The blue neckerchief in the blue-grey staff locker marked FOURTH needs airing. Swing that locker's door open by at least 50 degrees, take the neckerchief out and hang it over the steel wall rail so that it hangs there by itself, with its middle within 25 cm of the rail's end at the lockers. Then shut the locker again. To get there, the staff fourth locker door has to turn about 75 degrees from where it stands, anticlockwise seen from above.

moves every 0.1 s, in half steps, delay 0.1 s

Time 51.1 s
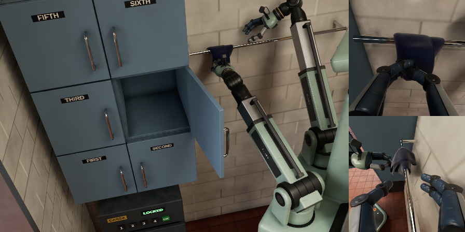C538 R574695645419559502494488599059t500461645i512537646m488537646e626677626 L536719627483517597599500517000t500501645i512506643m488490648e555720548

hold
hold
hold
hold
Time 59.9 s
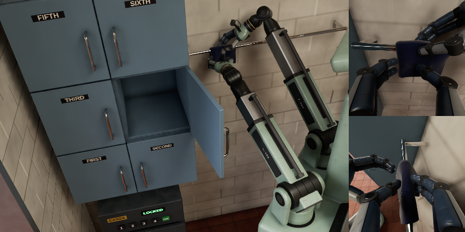C538 R542707643422563501489486598020t500481645i512516646m488519647e598685625 L535716630483517597599500517040t500529646i512472646m488472647e554717550

L508502445500492500500
L510502437500490500500
L510500437499490498500
L511500442499492498500
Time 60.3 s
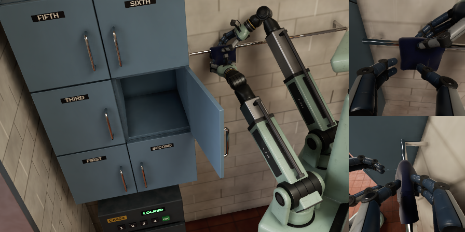C538 R542707643422563501489486598020t500481645i512516646m488519647e598685625 L537716621479517596598500521040t500529646i512472646m488472647e558718543

L508500453499492498500
L506500461500494500500
L504500476
hold
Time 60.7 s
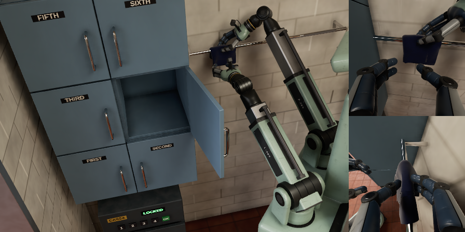C538 R542707642422563501489486598020t500481645i512516646m488519647e598685625 L538716613475517595597500526040t500529646i512472646m488472647e562719535

hold
L499498498
hold
hold
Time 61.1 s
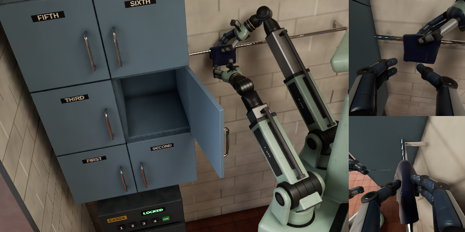C538 R542707642422563501489486598020t500481645i512516646m488519647e598685625 L538717611474517595596500526040t500529646i512472646m488472647e563719534

hold
hold
hold
hold
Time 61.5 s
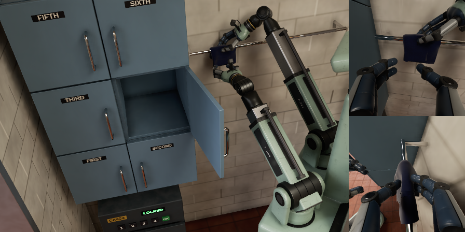C538 R542707642422563501489486598020t500481645i512516646m488519647e598685625 L538717611474518595596500526040t500529646i512472646m488472647e563719534

hold
Rt500506498i500497499m500494498
Rt500499499i500504500m500500499
Rt500491501i500511501m500508500
Rt500488501i500513501m500510500
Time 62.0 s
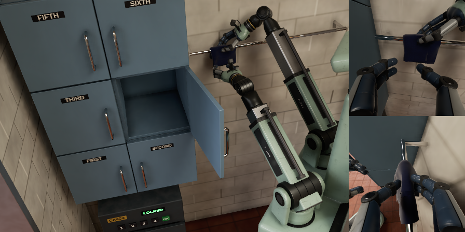C538 R542707642422563501489486598020t500480645i512517646m488520647e598685625 L538717611474518595596500526040t500529646i512472646m488472647e563719534

Rt500489501i500511500m500510500
Rt500494500i500506500m500506500
Rt500498500m500502500
hold
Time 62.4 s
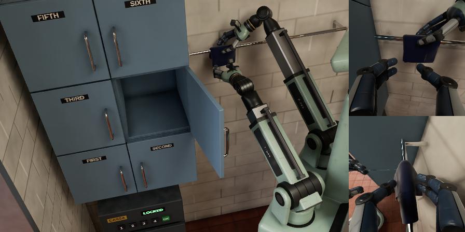C538 R542707642422563501489486598043t500469646i512529647m488530647e598685625 L538717611474518595596500526040t500529646i512472646m488472647e563719534

hold
hold
hold
hold
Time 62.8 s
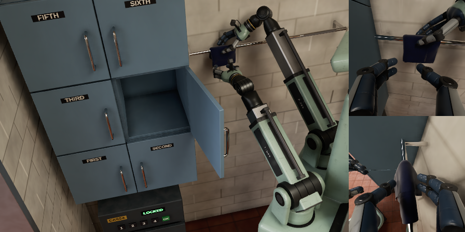C538 R542707642422563501489486598044t500469646i512530647m488530647e598685625 L538717611474518595596500526040t500529646i512472646m488472647e563719534

hold
hold
hold
hold
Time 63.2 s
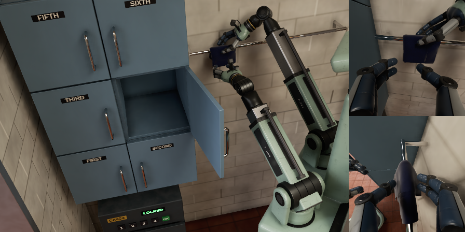C538 R542707642422563501489486598044t500469646i512530647m488530647e598685625 L538717611474518595596500526040t500529646i512472646m488472647e563719534

hold
hold
hold
hold
R503492498 L492498484496490498500t500495500i500505500m500505500
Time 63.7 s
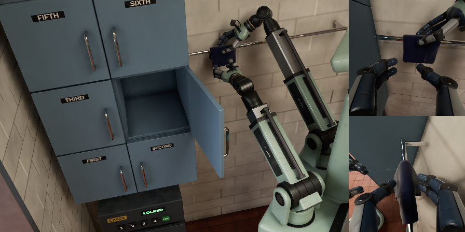C538 R542707642422563501489486598044t500469646i512530647m488530647e598685625 L538717611474518595596500526040t500529646i512472646m488472647e563719534

R506482499 L483496466492480495500
R510468501 L476496447490468495500t500495500m500505500
R514458503 L472496433487462494500t500495500i500504500m500505500
R528452504 L471496426486458492500t500495500i500504500m500505500
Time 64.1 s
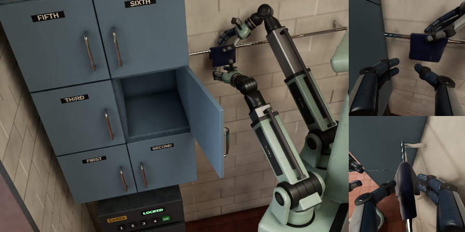C538 R543704643422563501490486598044t500469646i512530647m488530647e599683625 L536717605464522590593499538030t500524646i512477646m488476647e565718532

R544454503499500503500 L470496422485456491500t500495500i500504500m500505500
R564458498500502507500 L470496422486454492500t500495500i500504500m500505500
R577468492500502512500 L474496420486454492500t500495500i500504500m500505500
R587478481501504516500 L475498419486452492500t500495500i500504500m500505500
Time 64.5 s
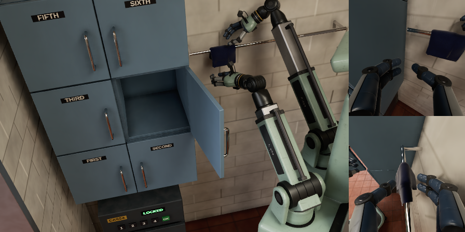C538 R552696643421561501490486598044t500469646i512530647m488530647e605676626 L530716592444531576580499560019t500518646i512481646m488482647e570714528

R591488472500506519500 L477500418488452491500t500495500i500504500m500505500
R592500459501508521500 L479502417489452493500t500495500i500504500m500506500
R590512451502510522500 L481502413489454493500i500504500
R582526439501510521500 L483504412487454494500i500504500
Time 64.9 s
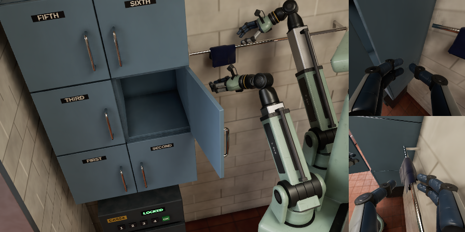C538 R567695638414552505496484599044t500469646i512530647m488530647e621680620 L526717577427539556561501579008t500512646i512486646m488488647e575710526

R573538436502510518500 L484506411487452494500t500498499i500501500m500502499
R559554435500510512500 L486508410487452494500t500494498i500504499m500505498
R547566440501510506500 L488508409490452495500t500501500i500502500m500501500
R535572450500510500500 L488508409490452495500t500501500m500499500
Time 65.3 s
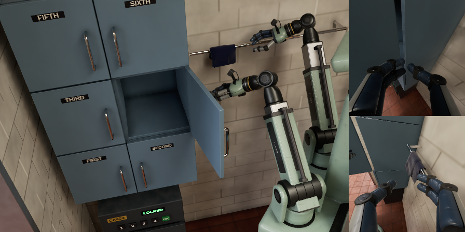C538 R580701628410542511504483598044t500469646i512530647m488530647e635692606 L523718561416545532538505593001t500509645i512489646m488492646e578708525

R523570462498510497500 L488508409490452495500t500503501m500498501
R513562475499508494500 L488508409490452495500
R508552486499506494500 L490508408490452495500
R503532493 L487506411491456496500
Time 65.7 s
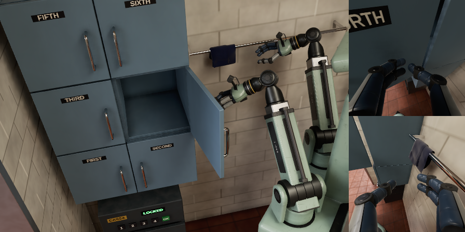C538 R584713621411544516509483598044t500469646i512530647m488530647e639704595 L522720545413548505511509599004t500511645i512490646m488490647e579708524

L485504415492458495500
L478504424493464497500
R498500501499500498500 L469502432496468498500
L454502441499476498500
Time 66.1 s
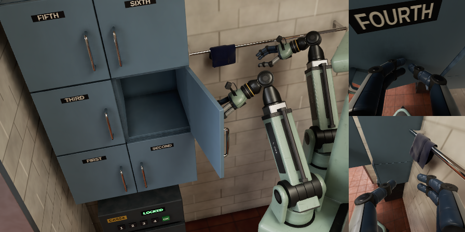C538 R584716621412545517510483598044t500469646i512530647m488530647e639707593 L519720530415550483488513598003t500511645i512491646m488490647e576708524

L435500449502482499500
L422500462506492501500
L415500473507502503500
L411498485508512502500
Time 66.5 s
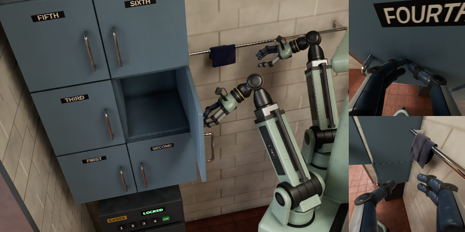C538 R584716621412545516510484598044t500469646i512530647m488530647e639707594 L509721522417550476479511597004t500511645i512491646m488490647e568708521

L409498493508520502500
L409498502510526501500
L409498509510532501500
L412498517510536501500
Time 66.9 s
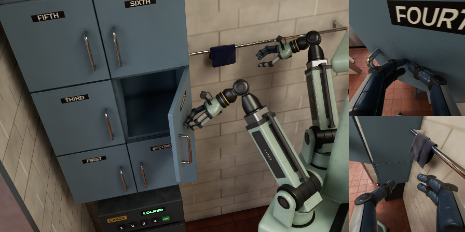C538 R584716621412545516510484598044t500469646i512530647m488530647e639707594 L493721521415551487489507599004t500511645i512490646m488490647e557707515

L413498526508538502500
L417498533507540500500
L419498541507542500500
L424498548507542500500
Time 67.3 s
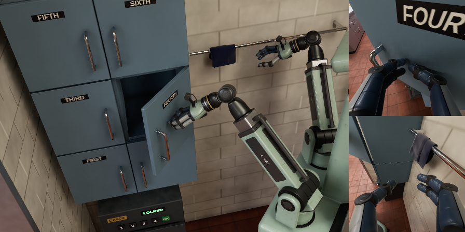C538 R584716621412545516510484598044t500469646i512530647m488530647e639707594 L479721526414551508511502599004t500511645i512490646m488490647e546707509

L427498553507542500500
L431498559507542500500
L436498564508542497500
L446498564508538497500
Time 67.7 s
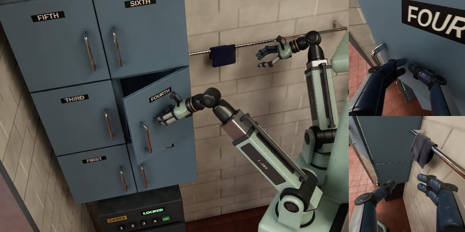C538 R584716621412545516510484598044t500469646i512530647m488530647e639707594 L466721535419551530534498594004t500511645i512490646m488490647e533706506

L455498564508534497500
L467498556509528499500
L474498549506522499500
L483500541506518499500
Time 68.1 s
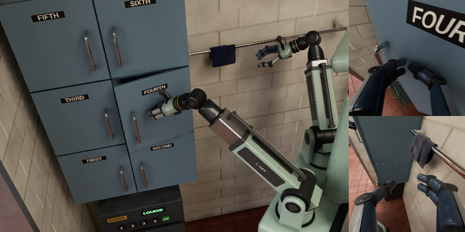C538 R584716621412545516510484598044t500469646i512530647m488530647e639707594 L459721546428550547551494586004t500511645i512490646m488490647e521705507

L487500536504514500500
L490500530
L491500527503506501500
L495498522502504499500
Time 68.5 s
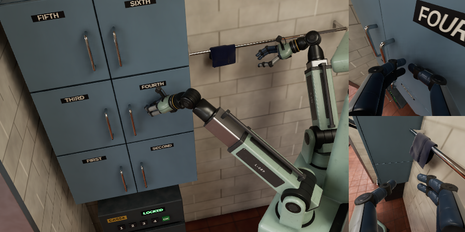C538 R584716621412545516510484598044t500469646i512530647m488530647e639707594 L457721552431549554557491581004t500511645i512490646m488490647e517705509

L496498517502504499500
L497498511
hold
hold
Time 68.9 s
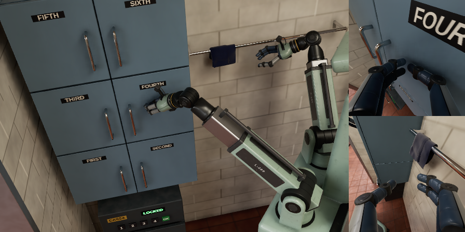C538 R584716621412545516510484598044t500469646i512530647m488530647e639707594 L456721554433549555559490580002t500509645i512490646m488490647e515705511

Lt500503501
Lt500504502
hold
Lt500505502
Lt500505502
R499500503 Lt500506502
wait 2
L499500491500502500500t500520502i500488500m500488500
L502500477500504500500t500531501i500479500m500479500
L507498458t500535500m500481500
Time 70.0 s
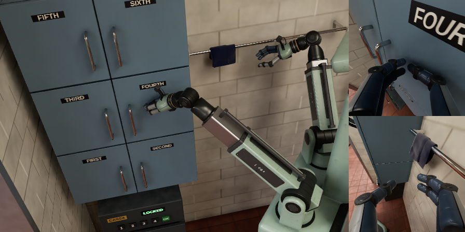C538 R584716621412545516510484598044t500469646i512530647m488530647e639707594 L456721554433549556559490580005t500511645i512489646m488489647e515705510

L511498446499502498500t500530499
L514498439499498498500t500521498i500495500
L514498435t500503499
L513500438497498499500t500489501
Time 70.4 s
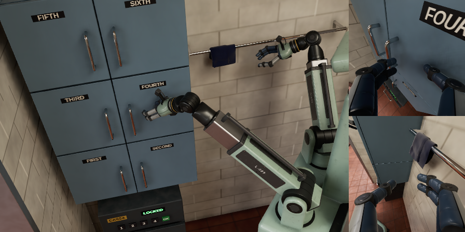C538 R584717621412545516510484598044t500469646i512530647m488530647e639707594 L458720546434550556560490579058t500546644i512470646m488470647e516705503

L513498445497498499500t500485502
L509500454t500488501
L507498465499498498500
L502500477
